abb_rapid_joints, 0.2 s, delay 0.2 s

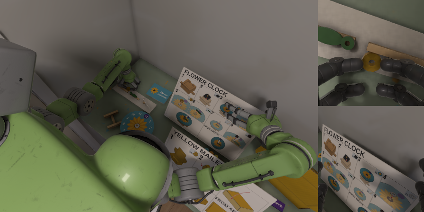R joints 58 -9 59 86 117 -143 100, 460 -418 360, 74 35 -57, 43 -90 0, 126, tips 18 -74 147, 18 74 147, -18 74 147, -18 -74 147. L joints -3 14 36 38 34 -106 -50, 577 168 9, 0 0 -100, -5 100 0, 19, tips 18 18 130, 18 -17 130, -18 -15 130, -18 15 130. Torso joints 767. Base. Camera 39 -274 991, 43 21 -88, 40 -92 -2
T_ROB_R: MoveAbsJ [58.2,-8.9,59.5,86.0,117.1,-143.2,99.7], vmax, fine, tool0;
T_ROB_R: g_MoveTo 126.1;
T_ROB_R: Set_thumb [18.4,-73.8,146.7];
T_ROB_R: Set_index [18.4,73.7,146.7];
T_ROB_R: Set_middle [-18.4,73.7,146.7];
T_ROB_R: Set_ring [-18.4,-73.7,146.7];
T_ROB_L: MoveAbsJ [-3.3,13.8,36.3,37.6,33.7,-106.2,-50.0], vmax, fine, tool0;
T_ROB_L: g_MoveTo 19.3;
T_ROB_L: Set_thumb [18.4,18.1,130.4];
T_ROB_L: Set_index [18.4,-17.2,130.1];
T_ROB_L: Set_middle [-18.4,-15.2,129.7];
T_ROB_L: Set_ring [-18.4,14.7,129.9];
Set_torso [766.9];
Set_base [0.0,0.0,0.0];

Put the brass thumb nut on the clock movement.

T_ROB_R: Set_index [18.4,73.6,146.7];
T_ROB_R: Set_middle [-18.4,73.6,146.7];
T_ROB_L: MoveAbsJ [-3.3,13.5,36.9,37.8,34.0,-106.8,-49.8], vmax, fine, tool0;
T_ROB_L: g_MoveTo 3.5;
T_ROB_L: Set_thumb [18.4,14.3,129.5];
T_ROB_L: Set_index [18.4,-12.5,128.2];
T_ROB_L: Set_middle [-18.4,-11.9,128.4];
T_ROB_L: Set_ring [-18.4,10.4,128.6];
Set_base [0.1,0.0,0.0];
